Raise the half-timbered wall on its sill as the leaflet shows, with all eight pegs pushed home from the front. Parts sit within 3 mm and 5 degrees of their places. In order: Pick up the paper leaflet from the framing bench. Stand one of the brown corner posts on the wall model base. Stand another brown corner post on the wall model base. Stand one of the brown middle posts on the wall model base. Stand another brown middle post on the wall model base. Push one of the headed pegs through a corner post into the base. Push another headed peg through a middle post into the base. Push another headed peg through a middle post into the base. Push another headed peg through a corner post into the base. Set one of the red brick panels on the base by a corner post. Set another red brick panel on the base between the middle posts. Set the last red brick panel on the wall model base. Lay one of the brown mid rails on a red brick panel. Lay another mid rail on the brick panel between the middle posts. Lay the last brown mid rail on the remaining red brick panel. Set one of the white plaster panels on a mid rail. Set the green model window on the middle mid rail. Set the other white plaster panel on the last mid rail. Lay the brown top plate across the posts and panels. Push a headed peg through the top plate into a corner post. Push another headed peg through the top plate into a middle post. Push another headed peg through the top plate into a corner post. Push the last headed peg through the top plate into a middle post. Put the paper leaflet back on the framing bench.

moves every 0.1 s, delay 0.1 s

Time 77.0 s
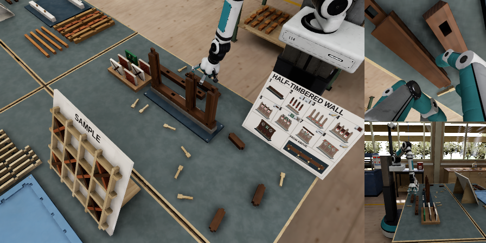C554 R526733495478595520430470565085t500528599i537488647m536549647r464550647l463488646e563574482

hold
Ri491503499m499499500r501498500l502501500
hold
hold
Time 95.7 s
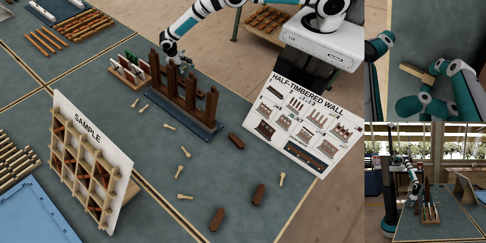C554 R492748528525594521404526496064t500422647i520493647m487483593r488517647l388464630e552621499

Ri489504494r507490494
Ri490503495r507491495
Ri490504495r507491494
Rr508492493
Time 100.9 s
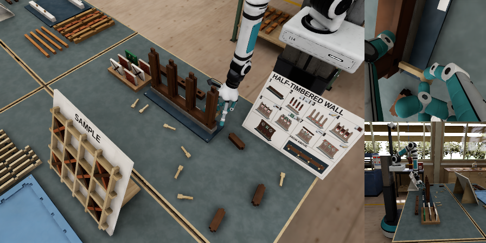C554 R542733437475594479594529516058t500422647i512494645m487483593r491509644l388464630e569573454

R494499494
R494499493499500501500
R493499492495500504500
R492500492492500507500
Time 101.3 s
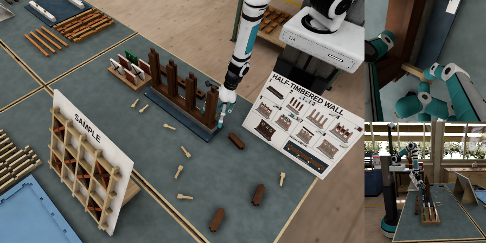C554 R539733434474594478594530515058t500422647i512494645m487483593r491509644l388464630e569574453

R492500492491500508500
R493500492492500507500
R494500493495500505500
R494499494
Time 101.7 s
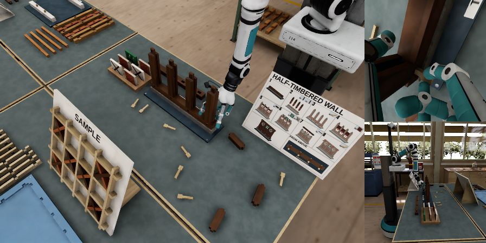C554 R535733429465588467591541511058t500422647i512494645m487483593r491509644l388464630e566577453

R496499495
R497499497
hold
hold
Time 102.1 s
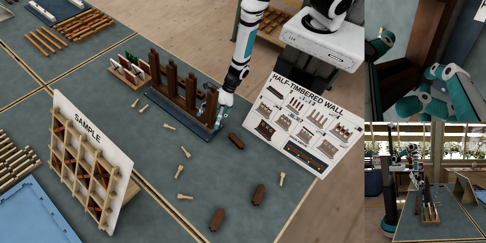C554 R533733427463586466590543511058t500422647i512495645m487483593r492509644l388464630e566578453

hold
hold
Rt500501502i506498500r496505500l496499495
Rl499500499
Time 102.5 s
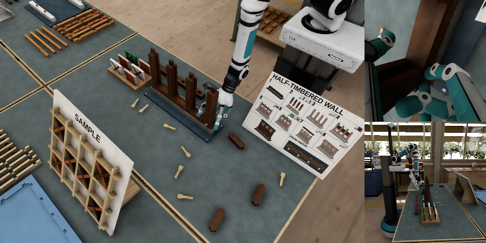C554 R533733427463586466590543511058t500422647i512495645m487483593r492510644l388464630e566578452

Rt500499502i506498500
Rt500496501i507498500r497505500l498499498
Rt500494500i506499501r497506502l498499498
Rt500493499i504500502r498504502
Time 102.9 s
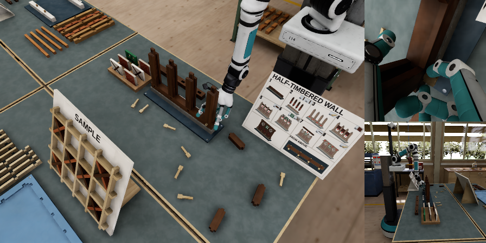C554 R533733427463586466590543511063t500421649i518493644m487483593r488514644l389464631e566578452

Rt500492498i501500502l500500499
Rt500492498
Rt500492498l499500499
Rl496499496
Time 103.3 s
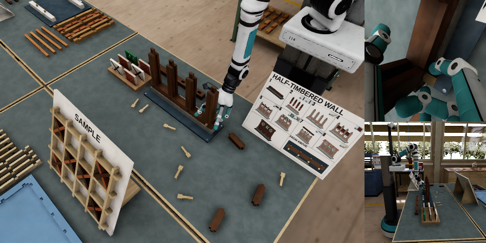C554 R533733427463586466590543511073t500411647i522493646m487483593r486519646l390464632e566578452

Rt500497499
Rl496499496
R502498502
R511493511
R520486521500501499500
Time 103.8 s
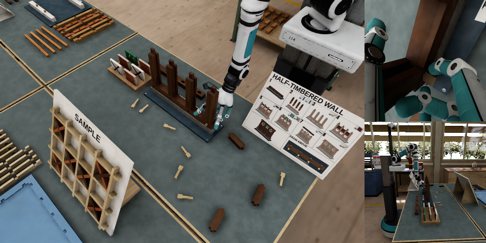C554 R533733428463586466590543511076t500406646i521493646m487483593r486519646l390465632e566578453

R524473521500507496500
R523461514499514492500
R517451503499516491500
R509445494500516492500
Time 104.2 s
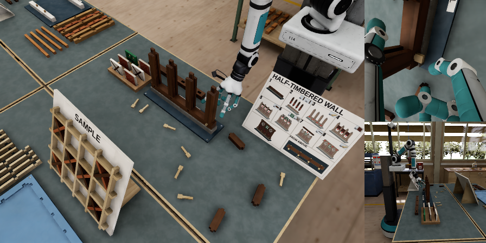C554 R543720435465589470593536497076t500406646i521493646m487483593r486519646l390465632e573566457

R503442490500514495500
R498441488501511497500
R493442487502509499500
R487443487502509501500
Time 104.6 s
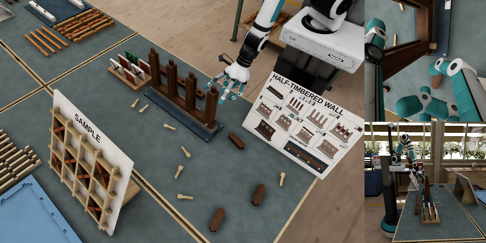C554 R544695431466591477593530479076t500406646i521493646m487483593r486519646l390465632e596545461

R480447485502510501500
R473452482503512501500
R464464477505516499500
R457479473506520498500
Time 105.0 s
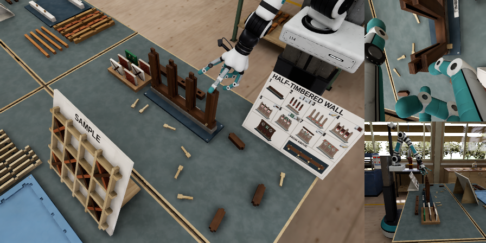C554 R534673424461591487588532465076t500406646i521493646m487483593r486519646l390465632e613537466

R457502469506523496500
R461521468506525496500
R470535470506525497500
R478542473505524498500
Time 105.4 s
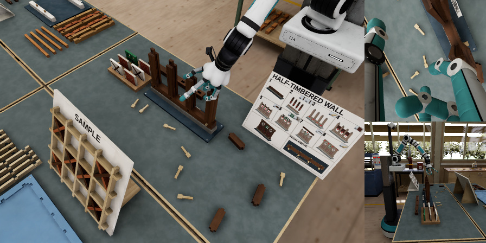C554 R516676411467594509572532439076t500406646i521493646m487483593r486519646l390465632e599546452

R485547476505523500500
R490550477505522502500
R493553477504522504500
R494554478504522506500
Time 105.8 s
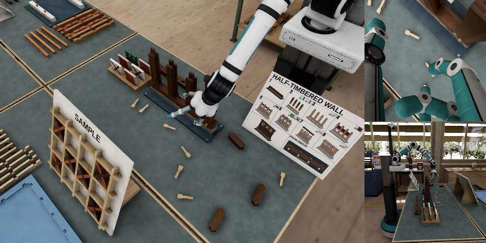C554 R510698400473592528547538420076t500406646i521493646m487483593r486519646l390465632e584568434

R494553479503522508500
R494551479502521510500
R492547481501519512500
R490543484499518513500
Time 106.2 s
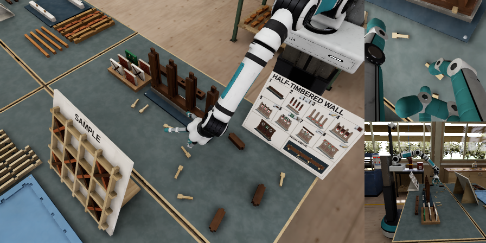C554 R507721391474587541514546412076t500406646i521493646m487483593r486519646l390465632e578596421

R491534488498514511500
R492525493498509508500
R495516497498504505500
R498511500
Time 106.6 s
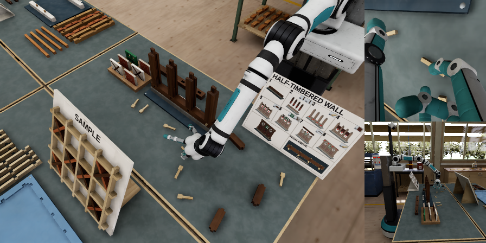C554 R503735386470584545490545411076t500406646i521493646m487483593r486519646l390465632e578619417

R499505501499500501500
hold
hold
hold
R501499501
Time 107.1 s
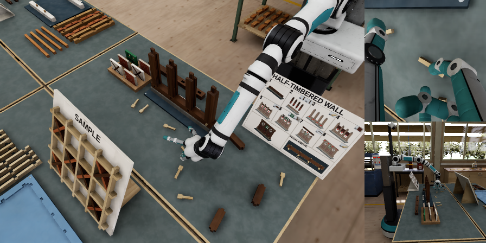C554 R502737386469584545489544411076t500406646i521493646m487483593r486519646l390465631e578623417

R501502501
R501510501
R501517501
R501519500
R501516501
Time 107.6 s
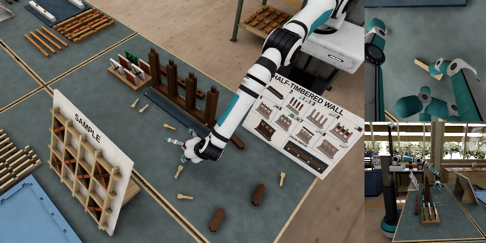C554 R502742386469584545489544411076t500406646i521493646m487483593r486519646l389464631e578627417

R501512501
R500507501500500500500
hold
hold
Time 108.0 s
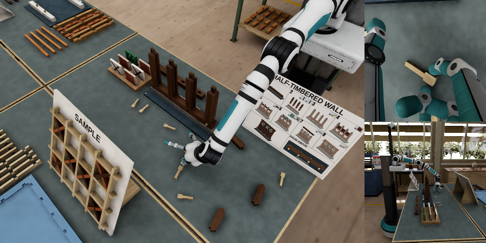C554 R503747385470584545489544411076t500406646i521493646m487483593r486519646l389464631e579635417

hold
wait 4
Ri494502500r504495500
Ri492503498r505493498
Ri491503497r505493498
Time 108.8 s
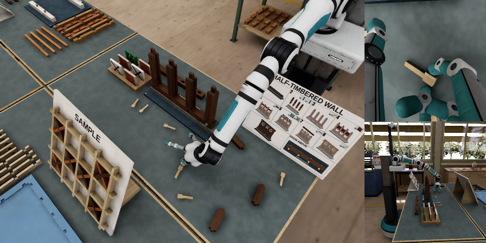C554 R503748385470584545489544411076t500406646i520493646m487483593r487518646l389464631e579635417

Ri490504496r506492496
Ri491503496r506492496
Ri491503496r506492496
Ri490504494r507492495
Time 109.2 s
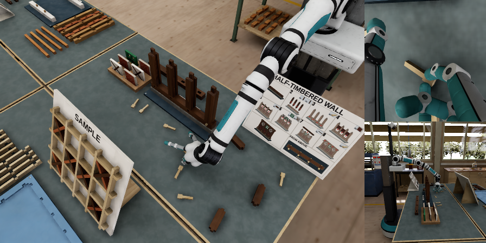C554 R503748385470584545489544411070t500406646i512496644m487483593r492511644l389464631e579635417

Ri490505494r507493495
Ri491506494
hold
hold
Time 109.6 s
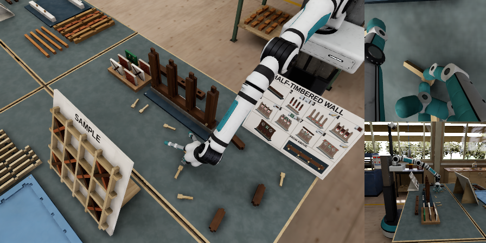C554 R503748385470584545489544411070t500406646i510495644m487483593r491510645l389464631e579635417

R500483503501499500500
R500468505501496499500
R498463512503487496500
R496465521506478493500
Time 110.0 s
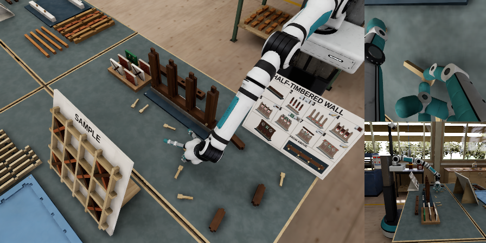C554 R502741386468584545492545411070t500406646i510495644m487483593r491510645l389464631e578626417

R491460525505473492500
R487454526503472493500
R487449526501472494500
R488446525500472495500
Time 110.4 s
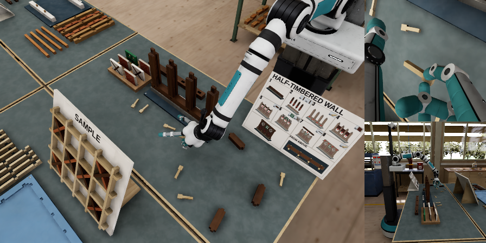C554 R498724395461584537530549418070t500406646i510495644m487483593r491510645l389464631e576599422

R490444525500471497500
R494444526501471498500
R501445527502470499500
R507446528503468500500
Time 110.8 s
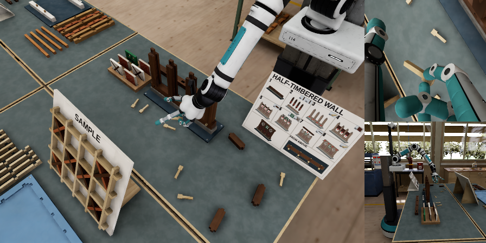C554 R494700406453587518565547440070t500406646i510495644m487483593r491510645l389464631e580571436

R516450530505466501500
R523455533506465502500
R530466534507466502500
R535477534508467502500
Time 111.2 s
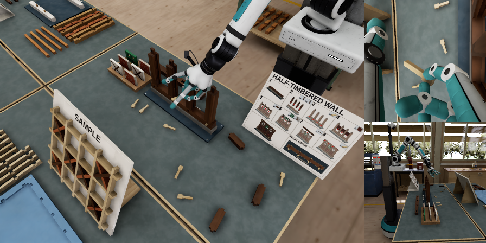C554 R500678418448585498584551483070t500406646i510495644m487483593r491510645l389464631e593549454

R539489535509468501500
R542501537509470500500
R542512537508474499500
R539521536506479497500
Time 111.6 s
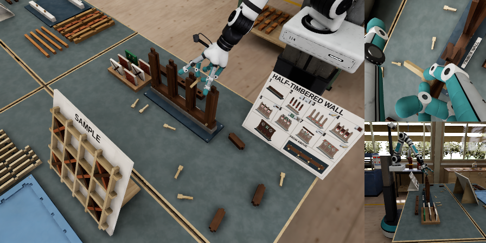C554 R517672433450585483579552531070t500406646i510495644m487483593r491510645l389464631e606539467

R534529536503484496500
R529537536500489495500
R522543536497495494500
R513547535494502493500
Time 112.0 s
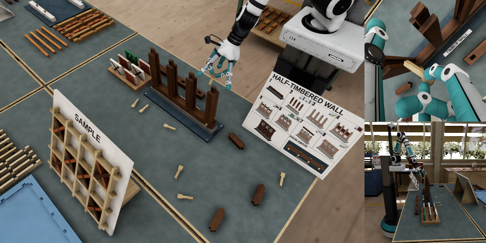C554 R533684448460588476571547553070t500406646i510495644m487483593r491510645l389464631e604539473

R503550533492508493500
R495552529490513493500
R489553524488516494500
R484554517487518495500
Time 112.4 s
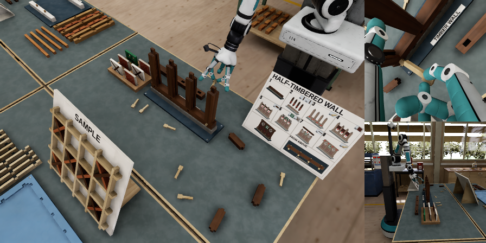C554 R535706461466589468580545540070t500406646i510495644m487483593r491510645l389464631e582552481

R482552509487517496500
R482547499488515496500
R482535490492510497500
R483516484496505499500
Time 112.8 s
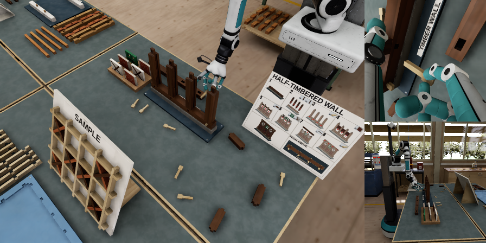C554 R527729465464584460590543510070t500406646i510495644m487483593r491510645l389464631e563575489

R486502484
R491498489
R495498493
hold
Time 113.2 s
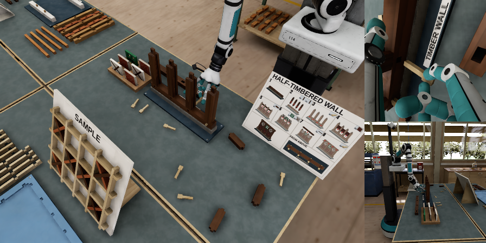C554 R521733459463583458591542504070t500406646i511495644m487483593r491510645l389464631e559581485

hold
hold
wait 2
R502500500
hold
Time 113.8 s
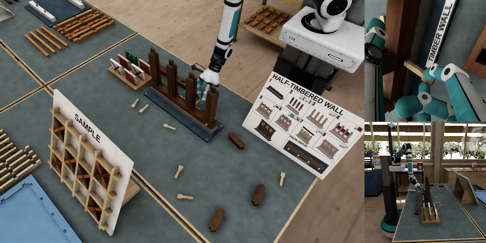C554 R520733459463583458590543504070t500406646i511495644m487483593r491510645l389464631e559581484

hold
hold
R499498498500499501500
R498498496
R497498495500499501500
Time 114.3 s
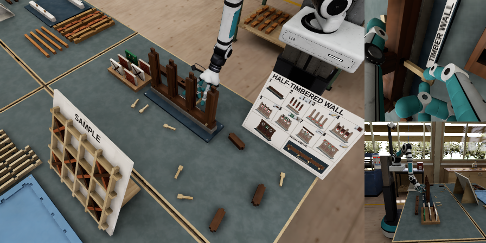C554 R520733458463583458590543505070t500406646i511495644m487483593r491510645l388464630e559581484

R496499495
R495499494
R494499493
R493499491
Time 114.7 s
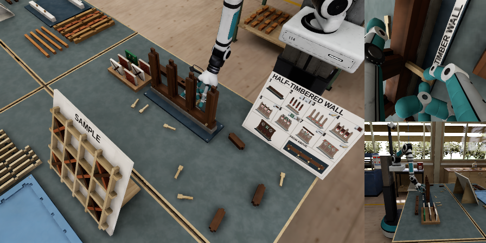C554 R518733455463583458590544506070t500406646i511495644m487483593r491510645l388464630e559581482

R492499490
R491499490
R491499490
R493499492
